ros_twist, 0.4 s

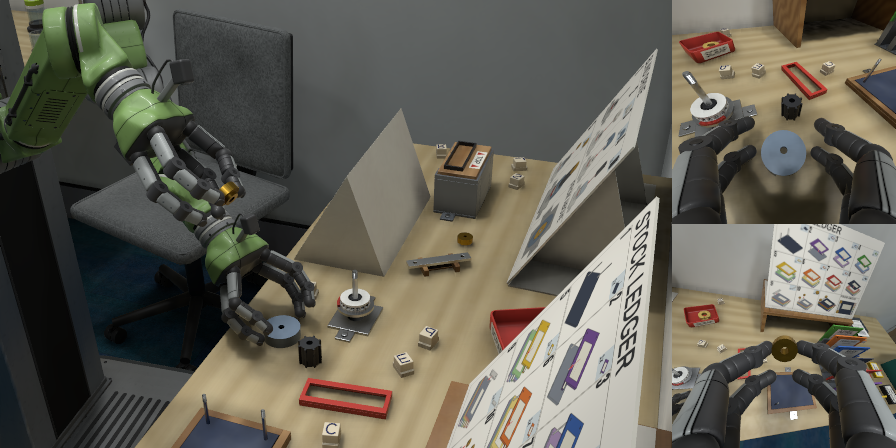R 542 -391 310, 75 -31 -58, -18 -94 28, 23, tips 19 -18 147, 18 21 147, -18 17 146, -18 -17 146. L 548 -238 36, 73 -38 -57, -46 -89 0, 66, tips 18 41 146, 18 -41 147, -18 -40 146, -18 40 146. Base. Camera 896 -1098 741, -25 82 -51, 96 27 -3

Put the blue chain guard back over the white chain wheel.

right_twist: {linear: {x: 0.000, y: 0.000, z: 0.000}, angular: {x: 0.00, y: 0.00, z: 0.00}}
right_gripper: {position: 0.008}
right_thumb: {thumb_x: 0.000, thumb_y: 0.007, thumb_z: 0.000}
right_index: {index_x: 0.000, index_y: -0.010, index_z: -0.005}
right_middle: {middle_x: 0.000, middle_y: -0.010, middle_z: -0.002}
right_ring: {ring_x: 0.000, ring_y: 0.010, ring_z: -0.002}
left_twist: {linear: {x: 0.004, y: -0.004, z: -0.013}, angular: {x: 0.00, y: 0.00, z: 0.00}}
left_gripper: {position: 0.051}
left_thumb: {thumb_x: 0.000, thumb_y: -0.019, thumb_z: 0.000}
left_index: {index_x: 0.000, index_y: 0.021, index_z: 0.000}
left_middle: {middle_x: 0.000, middle_y: 0.020, middle_z: 0.000}
left_ring: {ring_x: 0.000, ring_y: -0.020, ring_z: 0.000}
cmd_vel: {linear: {x: 0.000, y: 0.000}, angular: {z: 0.000}}
